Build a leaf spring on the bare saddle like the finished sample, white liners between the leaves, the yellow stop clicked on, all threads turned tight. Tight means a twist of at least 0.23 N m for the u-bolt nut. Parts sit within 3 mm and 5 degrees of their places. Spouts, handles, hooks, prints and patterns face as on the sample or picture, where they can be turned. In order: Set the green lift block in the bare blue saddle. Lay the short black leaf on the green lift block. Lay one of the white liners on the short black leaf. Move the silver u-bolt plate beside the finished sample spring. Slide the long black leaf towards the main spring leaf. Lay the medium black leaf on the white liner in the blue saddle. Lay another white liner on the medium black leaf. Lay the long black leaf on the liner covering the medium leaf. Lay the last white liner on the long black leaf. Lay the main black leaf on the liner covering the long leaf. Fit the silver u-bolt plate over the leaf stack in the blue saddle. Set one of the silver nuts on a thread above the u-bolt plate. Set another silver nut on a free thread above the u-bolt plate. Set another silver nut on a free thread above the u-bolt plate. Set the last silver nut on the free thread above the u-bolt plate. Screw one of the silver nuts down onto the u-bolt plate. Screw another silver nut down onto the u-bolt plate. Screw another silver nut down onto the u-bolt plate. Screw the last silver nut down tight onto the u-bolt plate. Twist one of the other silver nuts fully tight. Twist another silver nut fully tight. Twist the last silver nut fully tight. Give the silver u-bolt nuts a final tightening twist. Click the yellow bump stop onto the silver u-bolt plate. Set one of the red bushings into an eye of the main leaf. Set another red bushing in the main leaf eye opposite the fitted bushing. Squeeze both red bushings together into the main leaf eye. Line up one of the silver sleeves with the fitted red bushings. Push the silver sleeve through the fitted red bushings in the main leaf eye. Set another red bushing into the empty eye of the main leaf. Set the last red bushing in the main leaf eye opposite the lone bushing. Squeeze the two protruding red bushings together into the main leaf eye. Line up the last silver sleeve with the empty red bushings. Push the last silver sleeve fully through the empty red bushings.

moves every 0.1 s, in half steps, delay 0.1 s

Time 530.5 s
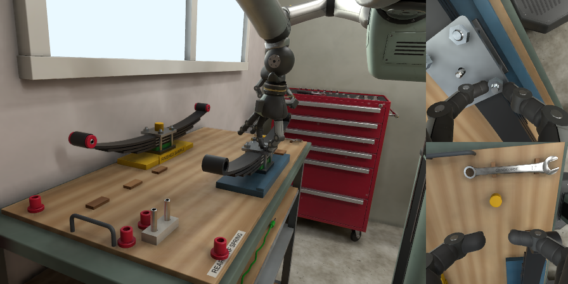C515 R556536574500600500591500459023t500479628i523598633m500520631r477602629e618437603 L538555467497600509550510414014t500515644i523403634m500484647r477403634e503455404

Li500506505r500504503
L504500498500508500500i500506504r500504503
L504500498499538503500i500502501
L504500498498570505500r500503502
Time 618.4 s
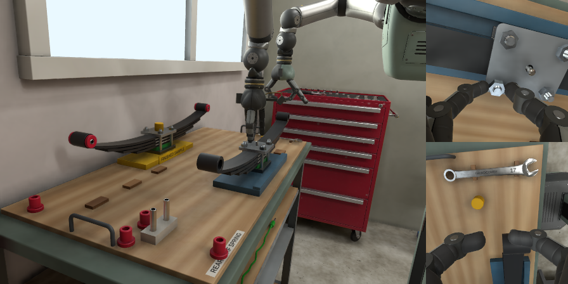C515 R567536570500600500591500458023t500479628i523598633m500520631r477602629e629437598 L531555491502600493453495412017t500518644i523414641m500483646r477414641e517443435

L500498496501608493500
L502498495501608493500e512474516
L501498493500610491500t500497499m500509497
L501500488500610491500
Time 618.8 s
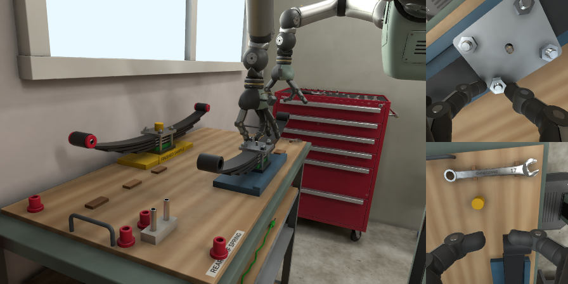C515 R567536571500600500591500458023t500479628i523598633m500520631r477602629e629437598 L531555492502600493403500474020t500517644i523414641m500479648r477414641e520437438

L501500482498610492500e505492506
L495498476497612495500e502500504
L491498471497612495500t500499500m500509497e500500500
L485498467496610495500t500499500m500508497e499500498
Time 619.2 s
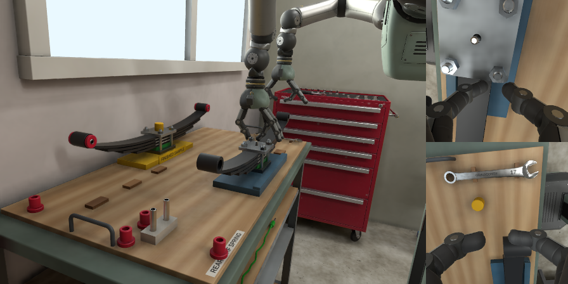C515 R567536571500600500591500458023t500479628i523598633m500520631r477602629e628437598 L532555493502600493416506554012t500515644i523414641m500485646r477414641e520435438

L494498487501610493500e503502505
L495500494499610494500t500497499e500504504
L500500500498610492500m500503499e502502508
L503500501500610491500e500506504
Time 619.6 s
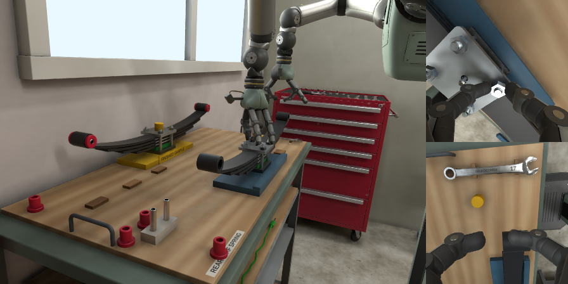C515 R566536570500600500591500458023t500479628i523598633m500520631r477602629e628437598 L530555490502600492484508598014t500518645i523413640m500486646r477414641e520435438

L502500499503608492500t500495499
L503500497503608492500t500496499m500505499e500502500
L503498497503610492500
L501500497500610491500t500497499m500505499e498506501
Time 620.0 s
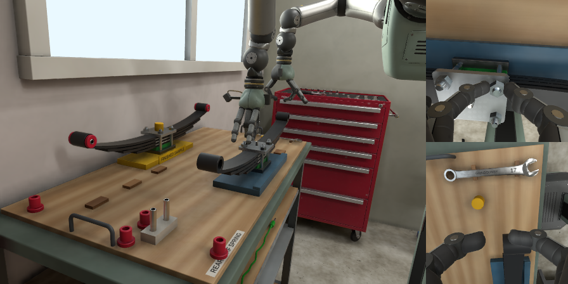C515 R567536570500600500591500458023t500479628i523598633m500520631r477602629e629437598 L530555491502600493562505579014t500516644i523413640m500485646r477413641e521435439

L501500497500610491500t500499499m500502499
L500500496502608490500t500500499m500499500
L500500496501600493500t500501500
L500500496502588495500m500498500
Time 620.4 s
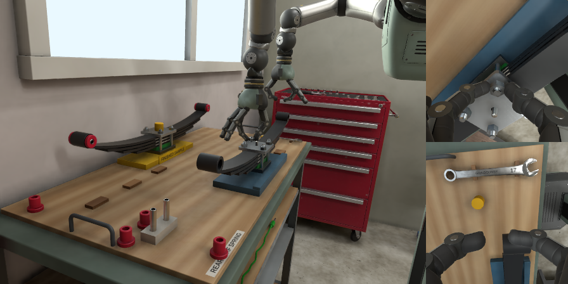C515 R567536570500600500591500458023t500479628i523598633m500520631r477602629e629437598 L530555491502600492600498508016t500518644i523413640m500485646r477413641e522432441

L500500496500556496500t500501500
L501498497501522497500t500502500m500497500
Lt500502500
hold
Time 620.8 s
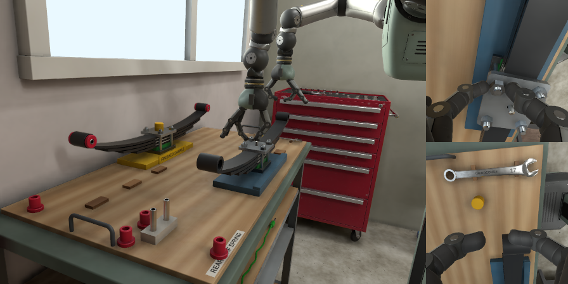C515 R567536570500600500591500458023t500479628i523598633m500520631r477602629e629437598 L531555491502600492596496474020t500519645i523413640m500482646r477413641e523430441

L501500497500498500500t500501500
L501500497499472503500
L501498497499436507500
L501500497499412507500
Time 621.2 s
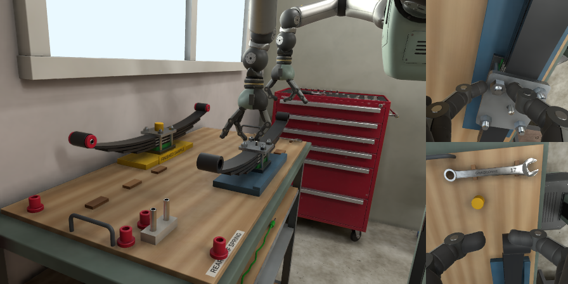C515 R567536570500600500591500458023t500479628i523598633m500520631r477602629e629437598 L530555491502600492599497490022t500520644i523413640m500481646r477413641e522432440

L501500497499400507500t500499500
L501500497500394509500t500501500i500496498r500496498
L501500497500392509500r500495497
L501500497498392510500i500496497
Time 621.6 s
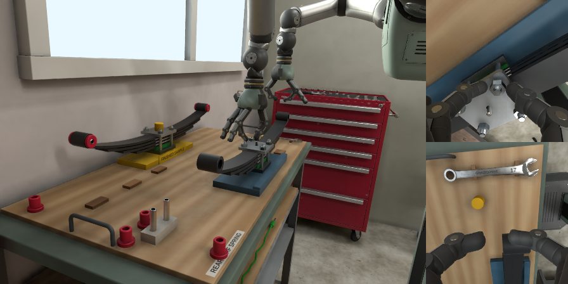C515 R567536570500600500591500458023t500479628i523598633m500520631r477602629e629437598 L530555491502600493579503562021t500520644i523411639m500481646r477411640e519438436

L503500497498394510500i500494496m500499500r500494496
L501498497500392509500i500493495r500494495
L501498497500390509500i500492494r500492494
L501500497497392508500i500494495r500493494e496520495
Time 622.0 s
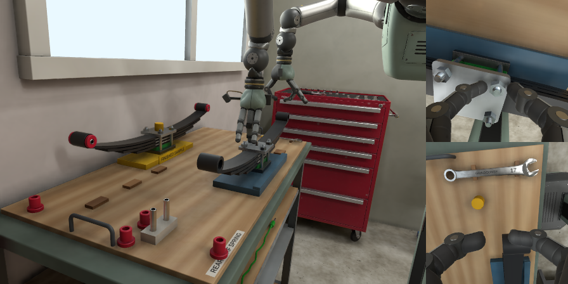C515 R567536570500600500591500458023t500479628i523598633m500520631r477602629e629437598 L530555491502600493509507599023t500521644i523404635m500481646r477405635e516445434

L503500497497392508500i500495496
L502498499500394509500r500497497
L501498497500392509500t500501501e495520494
L500500496498392510500i500499499e498504501
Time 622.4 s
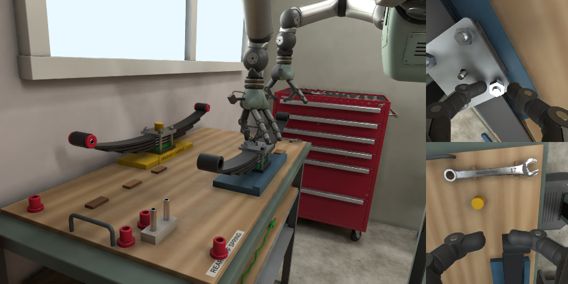C515 R567536570500600500591500458023t500479628i523598633m500520631r477602629e629437598 L531555491502600493432507573023t500521644i523398630m500480646r477399630e515449432

L501500497498394510500
L501500497499392507500r500499500e500500500
L501498497499394507500m500499501e500494500
L501498497498394510500e502498504
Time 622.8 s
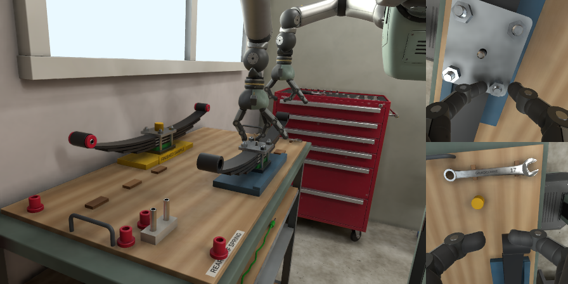C515 R567536570500600500591500458023t500479628i523598633m500520631r477602629e629437598 L530555491502600492400502501024t500522645i523398629m500481646r477397629e515449432

L501500497498392510500e503498505
L501500497500392509500
L499500498500392509500e500500500
L500502496500392509500e500500500
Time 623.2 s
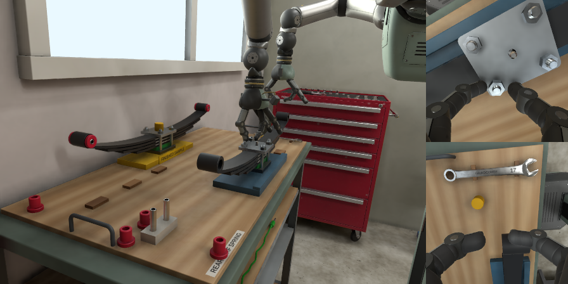C515 R567536570500600500591500458023t500479628i523598633m500520631r477602629e629437598 L531555491502600493431496427024t500522645i523398629m500481646r477397629e515449432

L503500497500392509500t500498500m500501500e500504500
L503498497499392507500t500495500m500505500e501500502
L501498497499394507500t500494500e502494504
L501500497500400509500t500494500m500505500
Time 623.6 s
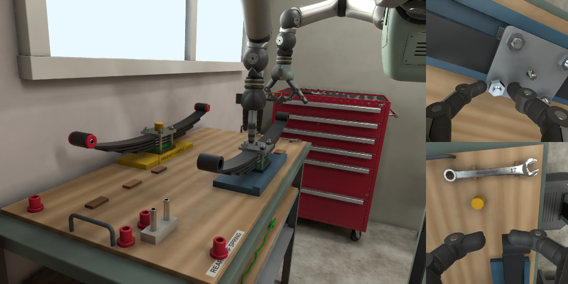C515 R567536570500600500591500458023t500479628i523598633m500520631r477602629e629437598 L531555491503600493507492401021t500519645i523398629m500481647r477397629e516449432

L500502496499412507500t500498499m500503499
L499502494499444503500t500496498i500503503m500508497r500503502
L499502494498478501500t500496498i500506505r500505505
Li500506505r500506505
